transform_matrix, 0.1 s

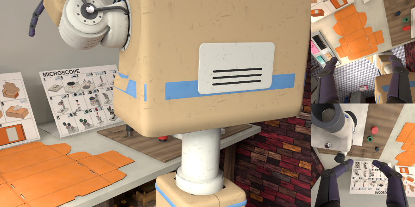R 468 -160 316, 28 14 -95, -41 91 1, 47, tips 0 -32 146, 0 31 147. L 351 291 438, 0 0 -100, 0 -100 0, 126, tips 0 75 146, 0 -74 147. Base. Camera -620 418 452, 88 -41 -24, -42 -91 1
right matrix: -0.866 -0.413 0.282 0.468 -0.389 0.911 0.140 -0.160 -0.315 0.012 -0.949 0.316; gripper: 0.047; thumb: 0.000 -0.032 0.146; index: 0.000 0.031 0.147
left matrix: 1.000 0.000 0.000 0.351 0.000 -1.000 0.001 0.291 0.000 -0.001 -1.000 0.438; gripper: 0.126; thumb: 0.000 0.075 0.146; index: 0.000 -0.074 0.147
base: 0.000 0.000 0.000

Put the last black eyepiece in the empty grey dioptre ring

right matrix: -0.844 -0.429 0.322 0.494 -0.398 0.903 0.161 -0.123 -0.360 0.008 -0.933 0.283
left matrix: 1.000 0.000 -0.002 0.351 0.000 -1.000 0.000 0.291 -0.002 0.000 -1.000 0.438
